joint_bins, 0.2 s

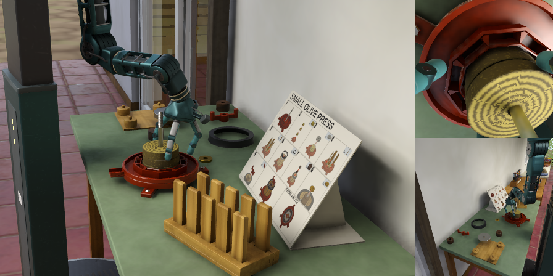R joints 65 -2 95 24 -78 121, 226 -262 86, -19 2 -98, -97 12 19, 111, tips 0 -53 153, 60 35 154, -60 35 154. Torso joints 834. Base. Camera -460 -1731 723, 45 82 -35, 88 -47 3

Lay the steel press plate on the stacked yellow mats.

128 128 128 128 128 128 201 128 129 127 129 128 128 126 129 128 128 128 128 128
